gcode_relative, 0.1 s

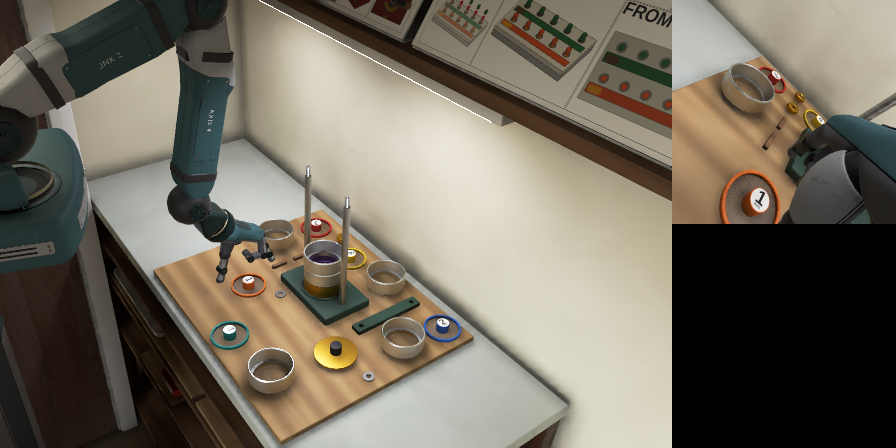R 423 135 65, 1 0 -100, 95 31 1, 73, tips 15 -13 123, 15 106 123, 6 44 74. Base. Camera 242 -935 928, 27 77 -57, 95 -31 3

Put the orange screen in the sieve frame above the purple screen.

G91 G1 X2.3 Y0.2 Z-2.1 A0.0 B0.0 C0.0 S62.9
M100 (thumb) -0.1 11.6 2.6
M100 (index) 0.0 -10.2 1.7
